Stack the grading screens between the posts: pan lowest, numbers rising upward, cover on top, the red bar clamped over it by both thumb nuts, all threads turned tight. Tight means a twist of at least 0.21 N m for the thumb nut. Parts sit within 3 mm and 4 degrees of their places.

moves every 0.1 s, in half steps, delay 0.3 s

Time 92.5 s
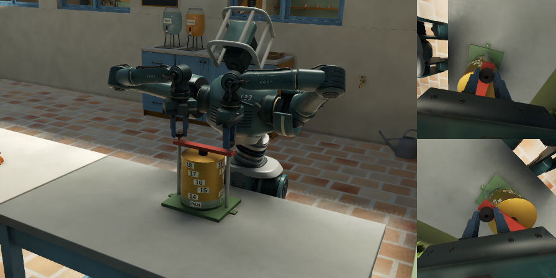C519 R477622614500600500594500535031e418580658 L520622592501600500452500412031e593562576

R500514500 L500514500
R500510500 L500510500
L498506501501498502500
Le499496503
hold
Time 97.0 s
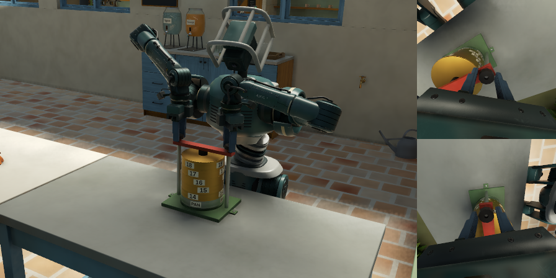C519 R477624614500600500538500593041e439543673 L520624592500600500534500406041e589586565

R502502499500492500500 L500500500502412499500
R500500500500454500500 L500498500500388500500
R500500500500412500500 L500500500499384498500e507474508
R500500500500390500500 L500500500501384497500
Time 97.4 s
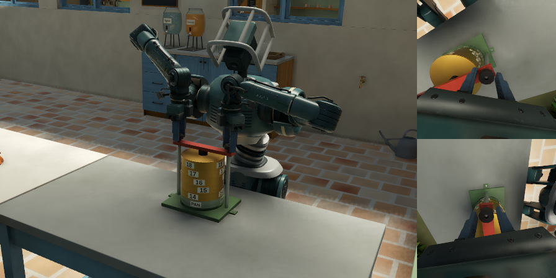C519 R477624614500600500537500593041e438544673 L520624592500600501553500415041e590584566

R500500500501384502500 L500500500502384499500
R499500498503384501500e471534484 L500500500500384500500e508476510
R499500498502384499500 L500500500500386500500
R500500500502386499500e477532487 L498500501500386500500e506472511
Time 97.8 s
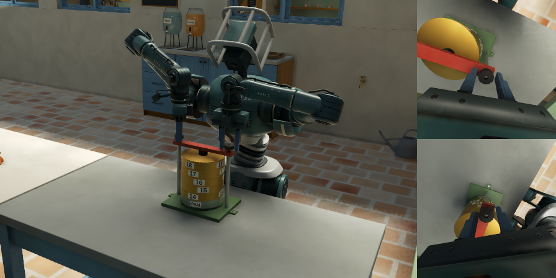C519 R477624614500600500486500599041e433549672 L520624592501600500596499472041e591580567

R500502500501386502500 L500500500502384499500
R500500500501384502500 L500498500502384499500e504474511
R500500500502384499500 L500500500502384499500
R500500500502384499500e485528490 L500500500502384499500e503470514
